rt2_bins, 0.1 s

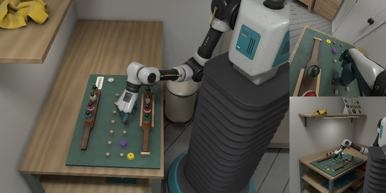R 456 -211 74, -1 0 -100, 87 50 -1, 25, tips 16 20 106, 16 75 107, 7 43 74, -10 40 66, -21 39 60. Base. Camera 837 522 1048, -37 -60 -71, -85 53 0

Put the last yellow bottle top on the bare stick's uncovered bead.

0 138 140 124 129 126 142 188 128 128 128 128 128 128 128 128 128 128 128 128 128 128 128 128 128 128
